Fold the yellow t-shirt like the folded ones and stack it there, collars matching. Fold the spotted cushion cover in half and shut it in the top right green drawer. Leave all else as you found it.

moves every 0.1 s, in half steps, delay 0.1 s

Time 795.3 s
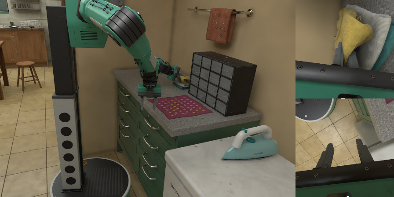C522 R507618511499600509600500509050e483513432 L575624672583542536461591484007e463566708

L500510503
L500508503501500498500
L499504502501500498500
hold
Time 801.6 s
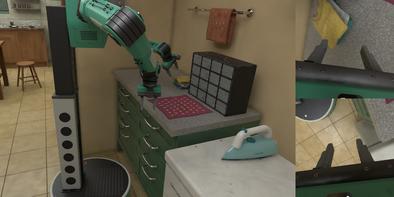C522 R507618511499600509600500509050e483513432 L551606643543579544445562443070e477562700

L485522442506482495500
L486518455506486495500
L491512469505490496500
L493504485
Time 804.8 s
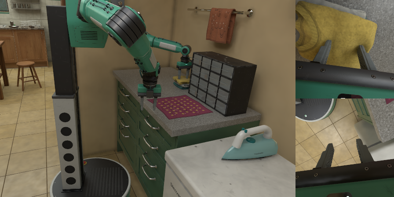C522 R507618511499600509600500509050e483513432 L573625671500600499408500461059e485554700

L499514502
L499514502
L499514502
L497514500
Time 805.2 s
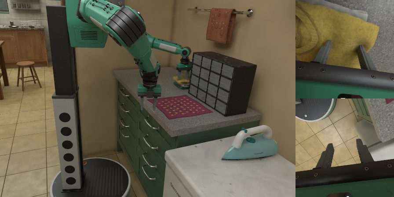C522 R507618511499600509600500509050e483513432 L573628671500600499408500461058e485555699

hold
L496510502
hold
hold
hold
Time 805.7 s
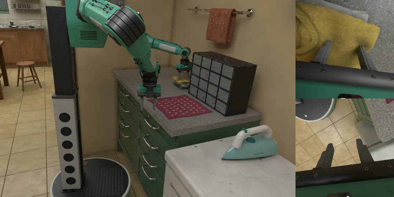C522 R506618511499600509600500509050e483513432 L573629671501600500408501461058e485555698

L496496502500498503500
L493482502
L492462501501500498500
L488444496503500492500
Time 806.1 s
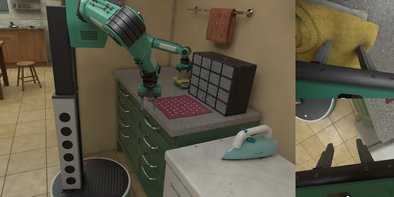C522 R507618511499600509600500509050e483513432 L573627671500600500408500460059e485555699

L477442491505498489500
L468450486508498486500
L462458485509498481500e467490538
L459464482509496481500
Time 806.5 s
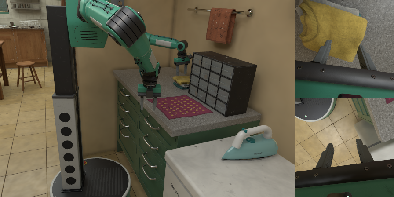C522 R507618511499600509600500509050e483513432 L568615669510599505409511460059e479553706

L455468480509496481500
L456472478510494480500
L458476477510492480500
L459478475509492481500
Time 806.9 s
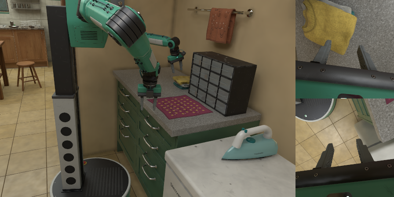C522 R507618511499600509600500509050e483513432 L559609664525596513414528457059e471552713

L460482476510492480500
L463486476511490481500
L471490482508492486500
L479494485505494489500
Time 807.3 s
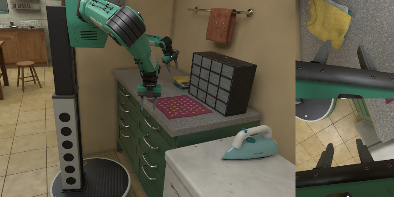C522 R507618511499600509600500509050e483513432 L551605659537590522422543454059e467554715

L488498493
hold
hold
hold
B496498502
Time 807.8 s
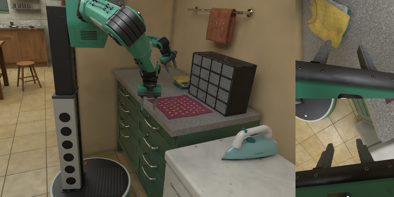C522 R507618511499600509600500509050e483513432 L549605657540589524424546454059e466555715

B486492509
B472484518
L489492495 B461478525
B457475528
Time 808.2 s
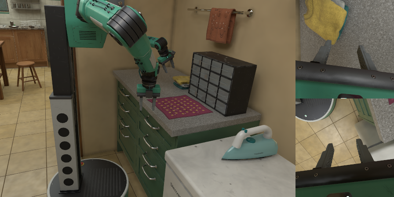C522 R504618511498600508599501512050e482513429 L543606658538589525425546451059e456555712

B459476527
B467481522
B480489513
hold
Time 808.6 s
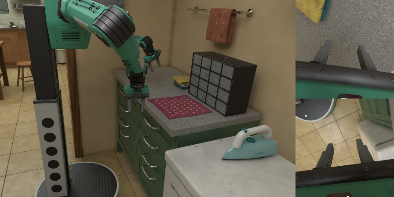C522 R491618504499600509598499519050e478513423 L518604654537588528430547446059e430555703

hold
hold
hold
hold
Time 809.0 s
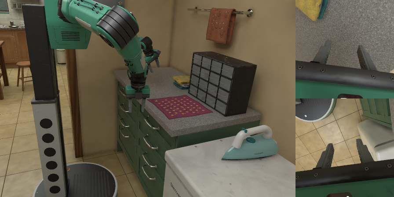C522 R493619505498600508598500520050e478513423 L518606655536589528430546445059e428555702

hold
hold
hold
hold
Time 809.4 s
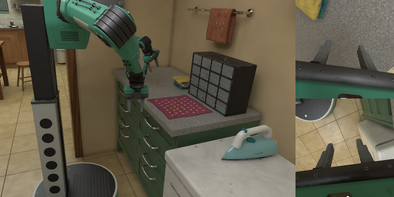C522 R491618504498600509598500520050e477513423 L517604654537589528430546446059e428555702

hold
hold
R493500502502502501500
R489502509502506504500
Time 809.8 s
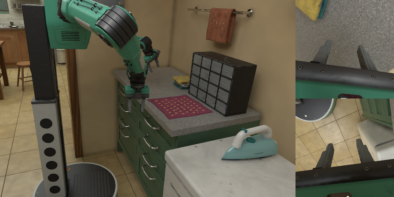C522 R492618505498600509598500520050e477513423 L517605654537589528430546446059e428555702

R485504517504512508500
R482506524506518512500
R479506532508522516500e507520508
R472506542510526520500e505526506
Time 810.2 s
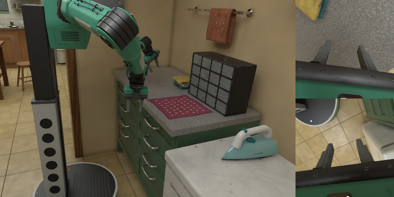C522 R489619508493599512599505512050e479514424 L517605654537589528430546446059e428555702

R466506547512532524500e509528514
R463506555513536527500e511530515
R461506563514542532500e510538517
R460502572513546537500e507544518
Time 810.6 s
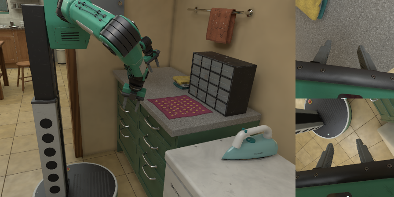C522 R483621518480595524597523490050e480521426 L517605654537589528430546446059e428555702

R460498579512550541500e506548519
R460494585513554547500e501552518
R462488589512558551500e496558519
R466482591512562555500e490560520
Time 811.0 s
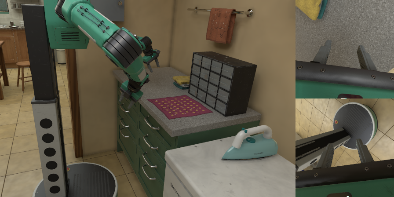C522 R474621535464583543575553460050e481531431 L517605654537589528430546446059e428555702

R471478595510564561500e485566521
R482476593508566567500e477570521
R490474592506568574500e470572520
R502472586507568579500e464570519
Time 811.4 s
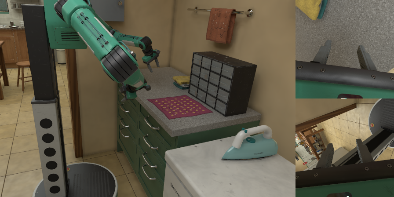C522 R469617555457560567518579441050e478545435 L517605654537589528430546446059e428555702

R513474577507568582500e457570518
R525480568505568585500e448570517
R535486558504566590500e441568516
R544494542506564591500e435564517
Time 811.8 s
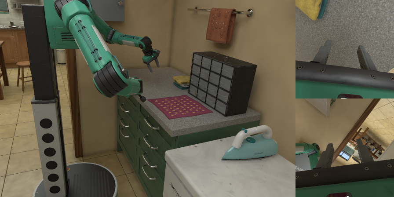C522 R472612572469532589442568455050e469560439 L517605654537589528430546446059e428555702

R550506527508564595500e429560515
R552518510509562593500e426554513
R552530496509558593500e422550512
R549540484510556591500
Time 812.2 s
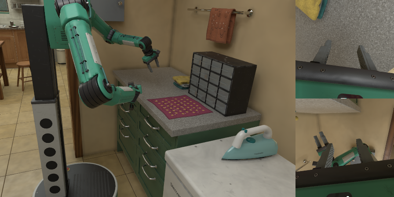C522 R483613579498515599400509497050e454572442 L517605655537589528430546446059e428555702

R543550472512556588500
R537558460513554584500
R527564453514550579500
R517568446513546574500
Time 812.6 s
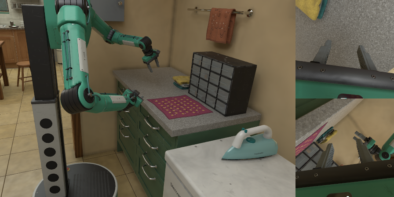C522 R493624573529515595424444532050e437580444 L517605655537589528430546446059e428555702

R510568443512544568500
R501566444513542564500
R494562446513538557500
R490556449510534547500
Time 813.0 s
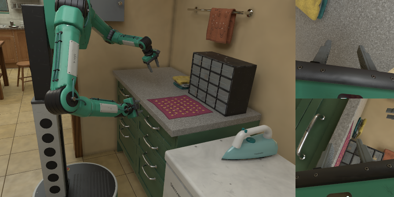C522 R496639561548527584476412541050e422583445 L517605654537589528430546446059e428555702

R487546453508530540500
R487538461508526533500
R486532468507520525500
R490522476504514518500
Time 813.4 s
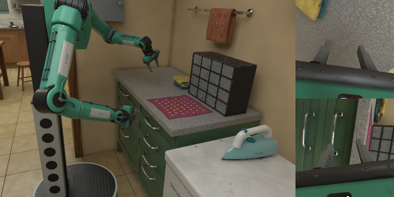C522 R493650551556537574515408535050e412584446 L517605654537589528430546446059e428555702

R493512485502508511500
hold
hold
hold
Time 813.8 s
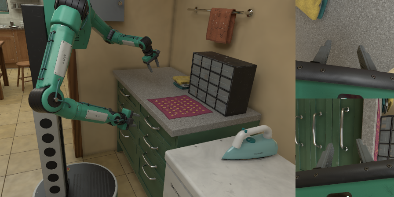C522 R492653547557541571526409532050e409583446 L517605654537589528430546446059e428555702

hold
hold
R498500499
hold
R498498499
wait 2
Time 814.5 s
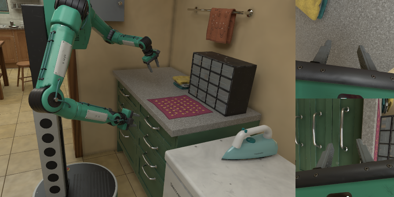C522 R492653547557541571525409532050e409583446 L517605654537589528430546446059e428555702

R505506506503502502497 L503498490498502503500
R514514518505502506493 L511498478495504506497
R521520525507502508500 L519500467493506510500
R526524529509502509496 L523502458492508511500
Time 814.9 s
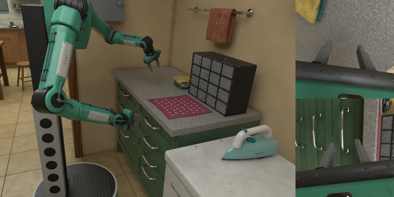C522 R494655550557541572528409529043e411585448 L519605652534590525427543446056e430556701

R528528530507504510500 L524504453491508513500
R528528533509504511497 L524504453491508513497
R525526533509502511500 L521504454492508511500
R525524530507502510500 L521506454492508511500
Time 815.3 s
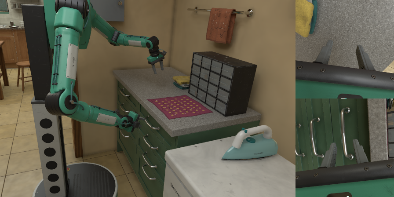C522 R501662557555540573536409522036e420589454 L525606642526595517421532448053e439557695

R521520525507504508500 L524508453492508514500
R517516520505502506500 L524508453492508514496
R511510515 L521508454492508511500
R508506513502500501497 L520510455493508510497
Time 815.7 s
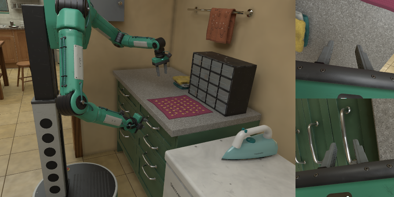C522 R506666562554540574541411518036e428592460 L530608631517598510415520452049e448558686

R507506515 L520512455495508511500
R510506517 L520516455495506511500
R511508518 L520518455495506511500
R511510518 L521520458495508511496
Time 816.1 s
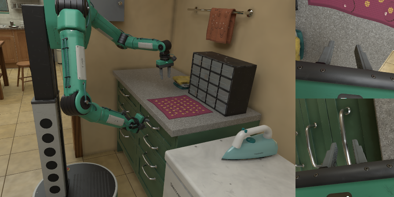C522 R508668566554539574542411517033e431593463 L535612622509599505411511455046e455559677

R511508518 L518522459493506510500
R511508515 L515524462494506508500
R508506513 L512520469497504508500
R506504512 L508512479498502506500
